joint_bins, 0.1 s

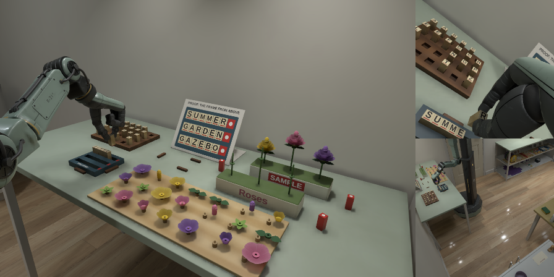R joints -76 -13 126 -23 -79 32, 239 371 99, 5 3 -100, 75 66 6, 2, tips 19 40 148, 21 70 150, 8 54 76, -13 51 68. Torso joints 693. Camera 351 -544 445, 22 90 -38, 97 -23 3

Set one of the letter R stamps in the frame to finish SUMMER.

131 124 126 132 133 127 0 128 128 128 128 128 128 128 128 128 128 128 128 128
